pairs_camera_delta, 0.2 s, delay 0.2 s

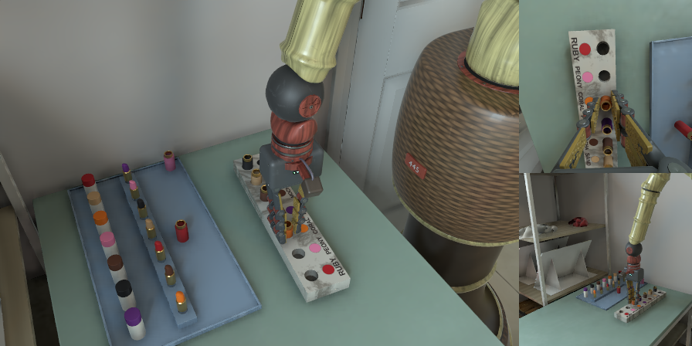R 50 93 868, 0 74 67, -93 25 -28, 22. Base. Camera 1480, 0 -74 -67

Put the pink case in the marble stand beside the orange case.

position x=+0 y=+1 z=+0 rotation rx=+0.2 ry=+0.1 rz=+0.0 grip=+13 | base forward=+0 left=+0 turn_left=+0.0
